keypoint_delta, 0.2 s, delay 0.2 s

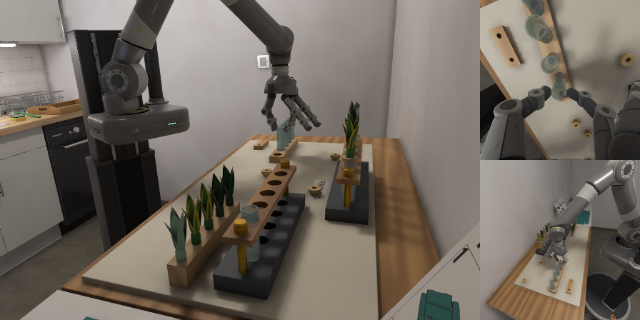R 131 253 1168, 0 100 0, 77 0 -64, 28, tips 0 -28 176, 30 125 157, 0 23 178, -30 124 157. Camera 380, -2 30 95, 100 5 0

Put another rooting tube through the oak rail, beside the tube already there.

R500480499515499487487499511t500511496i500489509m500483494r500489509
